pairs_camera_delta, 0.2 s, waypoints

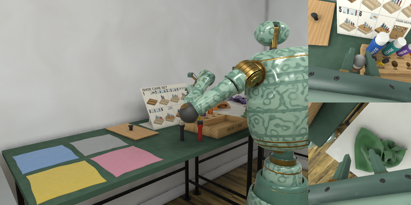R 680 -61 1786, 3 98 18, -14 -17 98, 44. L 200 -22 1480, -38 53 76, 85 -12 51, 23. Base. Camera 466, -3 -98 -18

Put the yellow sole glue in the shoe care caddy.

R: position x=-1 y=+0 z=-1 rotation rx=+0.0 ry=+0.0 rz=+0.1 | L: position x=+68 y=-5 z=+50 rotation rx=-0.1 ry=-0.1 rz=-0.2 grip=-5 | base forward=+0 left=+0 turn_left=+0.0
